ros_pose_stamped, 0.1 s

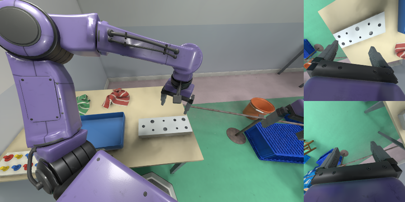R 500 -310 1040, 0 0 -100, 0 100 0, 94. L 416 82 1041, 0 0 -100, 0 100 0, 94. Base. Head 28 48. Camera 121 36 1388, 59 31 -74, 47 -88 0
right_pose: {position: {x: 0.4996, y: -0.3100, z: 1.0399}, orientation: {x: 0.000, y: -1.000, z: 0.000, w: 0.001}}
right_gripper: {position: 0.0940}
left_pose: {position: {x: 0.4164, y: 0.0817, z: 1.0408}, orientation: {x: 0.000, y: -1.000, z: 0.000, w: 0.000}}
left_gripper: {position: 0.0940}
base: {forward: 0.0000, left: 0.0000, turn_left: 0.000}
head: {pan: 0.489, tilt: 0.839}

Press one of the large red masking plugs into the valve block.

right_pose: {position: {x: 0.4989, y: -0.3093, z: 1.0402}, orientation: {x: 0.000, y: -1.000, z: 0.000, w: 0.000}}
left_pose: {position: {x: 0.4157, y: 0.0825, z: 1.0409}, orientation: {x: 0.000, y: -1.000, z: 0.000, w: 0.000}}
base: {forward: 0.0119, left: 0.0006, turn_left: 0.118}
